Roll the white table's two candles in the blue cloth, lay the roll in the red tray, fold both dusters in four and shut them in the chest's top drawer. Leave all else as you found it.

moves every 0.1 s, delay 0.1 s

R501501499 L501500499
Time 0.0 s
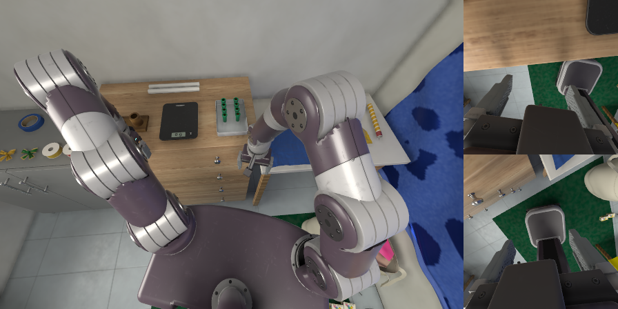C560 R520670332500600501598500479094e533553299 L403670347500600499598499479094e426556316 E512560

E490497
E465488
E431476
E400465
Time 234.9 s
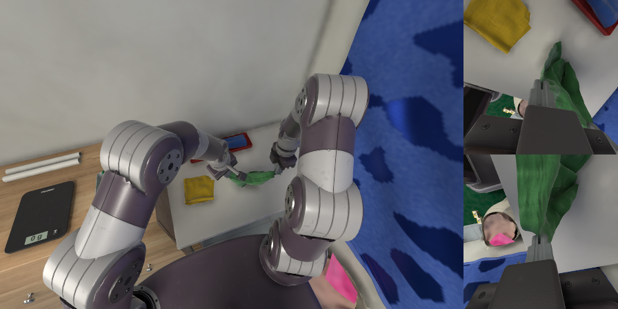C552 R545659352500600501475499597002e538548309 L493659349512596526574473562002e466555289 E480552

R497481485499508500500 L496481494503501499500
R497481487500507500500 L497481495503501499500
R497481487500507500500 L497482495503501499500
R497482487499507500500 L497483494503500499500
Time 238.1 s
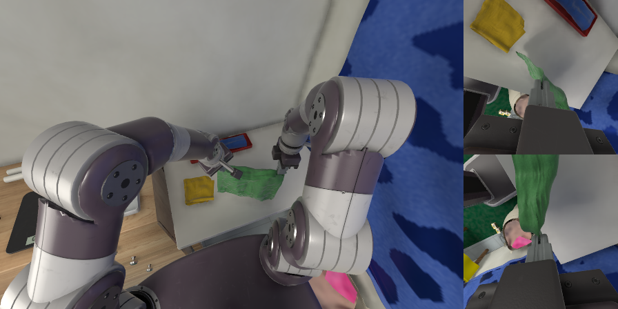C552 R542643342500600500496500600002e535539292 L491643345516593534574466558002e461545277 E480552

hold
R499502498e499505494 L499502498e498504495
R500507496e500506496 L498507496
R501512493e501503502 L497512493
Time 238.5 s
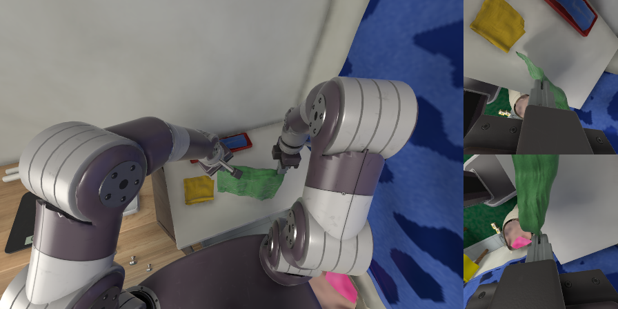C552 R542642342500600500496500600002e535538291 L491643345516593534574466558002e460543277 E480552

R501515493e502500507 L498515494
R501516496e502502509 L499517497
R501515501e502504511 L499516501501500500500
R500514505e502506513 L500514506
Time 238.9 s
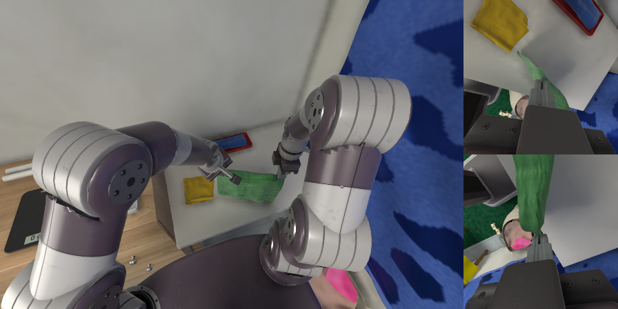C552 R543649340500600500496500600002e536540295 L490650343516592535574466558002e461547280 E480552

R500514510e502507516 L500513510
R500514514e502508519 L500514514502500499500
R501514516e503508521 L501514516
R501514516 L501514515502500500500
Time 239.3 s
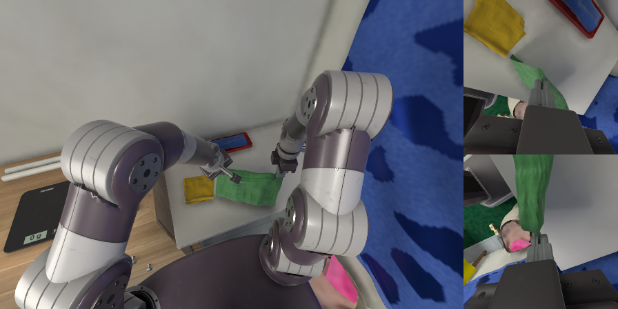C552 R544655346500600500496500600002e537543303 L491655349516592536574465557002e463551285 E480552

R501514515501501500500 L501514515503500500500
R501514515502501500500 L501514516503500499500
R501514516 L501514516503500499500
R501514517502500499500 L501514517503500499500
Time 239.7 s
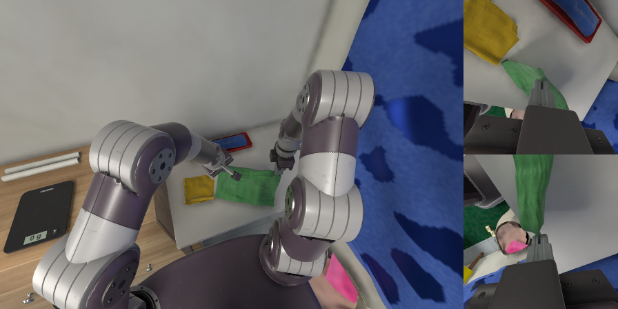C552 R544661353500600501497499600002e538548312 L492661356517591539574462556002e465557291 E480552

R501514518 L501513518503500499500
R501513518502500500500 L502513518504500499500
R501512518 L502512518504500499500
R501512518502500500500 L501512518503500499500
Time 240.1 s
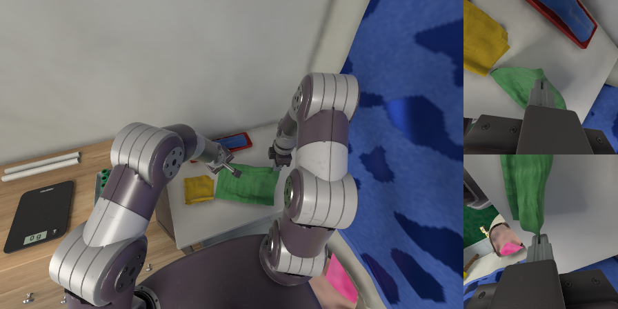C552 R545666361500600502497498600002e539554319 L492667365517589543574459554002e466563297 E480552

R501511518 L501510518504499499500
R501510518502500499500 L502510517504499499500
R501509518503500499500 L502509517504500499500
R501509517 L501509517504500499500
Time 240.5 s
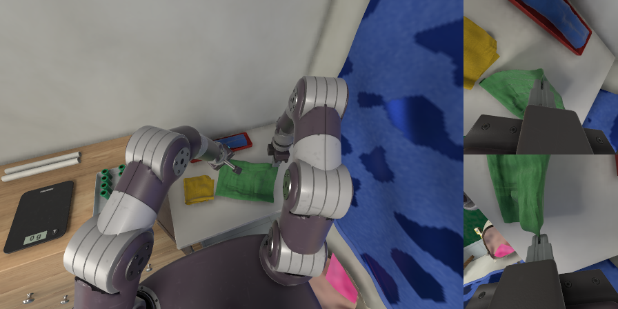C552 R546671370501600505497495600002e539559325 L493671373518587547573456553002e467570302 E480552

R501509517502500500500 L501508517504500499500
R501508517502500500500 L502508517504500499500
R501507517503500500500 L502507516504500499500
R501507516 L501507516504500499500
